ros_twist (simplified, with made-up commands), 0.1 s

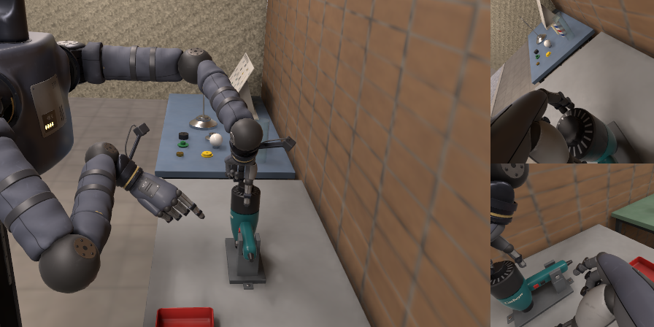R 425 -4 190, 45 55 -71, 77 -63 0, 58, tips 15 -3 124, 15 97 125, 6 43 74, -10 40 66, -21 39 60. L 556 127 178, 0 0 -100, 14 -99 0, 87, tips 15 5 124, 24 -98 125, 6 -98 125, -10 -40 66, -22 -39 59. Camera 612 -1001 735, -5 92 -39, 100 8 5

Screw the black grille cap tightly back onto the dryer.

right_twist: {linear: {x: 0.000, y: 0.000, z: 0.000}, angular: {x: 0.00, y: 0.00, z: 0.00}}
right_gripper: {position: 0.058}
right_thumb: {thumb_x: 0.000, thumb_y: 0.000, thumb_z: 0.000}
right_index: {index_x: 0.000, index_y: 0.000, index_z: 0.000}
right_middle: {middle_x: 0.000, middle_y: 0.000, middle_z: 0.000}
right_ring: {ring_x: 0.000, ring_y: 0.000, ring_z: 0.000}
right_little: {little_x: 0.000, little_y: 0.000, little_z: 0.000}
left_twist: {linear: {x: 0.000, y: 0.000, z: 0.000}, angular: {x: 0.00, y: 0.00, z: 0.00}}
left_gripper: {position: 0.080}
left_thumb: {thumb_x: 0.000, thumb_y: -0.055, thumb_z: 0.000}
left_index: {index_x: 0.001, index_y: 0.054, index_z: 0.000}
left_middle: {middle_x: 0.000, middle_y: 0.052, middle_z: 0.000}
left_ring: {ring_x: 0.000, ring_y: 0.000, ring_z: 0.000}
left_little: {little_x: 0.000, little_y: 0.000, little_z: 0.000}
